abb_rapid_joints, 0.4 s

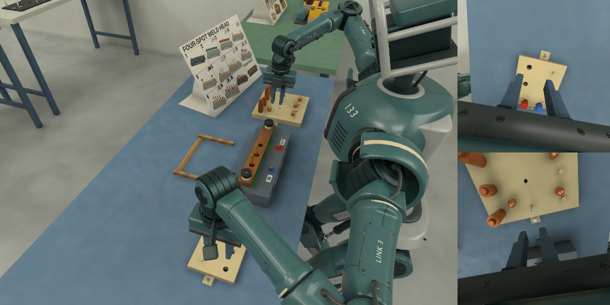R joints 126 63 -123 126 -77 81 -33, 357 -256 106, 0 1 -100, -100 0 0, 20. L joints 113 90 -102 122 -84 100 -58, 329 402 121, 0 1 -100, 100 1 0, 35. Torso joints 348. Base. Camera 184 723 736, 26 -69 -68, -94 -35 -1
T_ROB_R: MoveAbsJ [126.1,63.0,-122.7,126.1,-76.8,80.9,-32.5], vmax, fine, tool0;
T_ROB_R: g_MoveTo 19.7;
T_ROB_L: MoveAbsJ [113.0,90.2,-101.6,121.6,-84.4,100.1,-57.8], vmax, fine, tool0;
T_ROB_L: g_MoveTo 35.3;
Set_torso [347.9];
Set_base [0.0,0.0,0.0];

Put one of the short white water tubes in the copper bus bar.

T_ROB_R: MoveAbsJ [119.5,68.8,-122.7,125.8,-84.2,80.3,-36.5], vmax, fine, tool0;
T_ROB_L: MoveAbsJ [113.0,90.2,-101.6,121.6,-84.4,100.2,-57.8], vmax, fine, tool0;
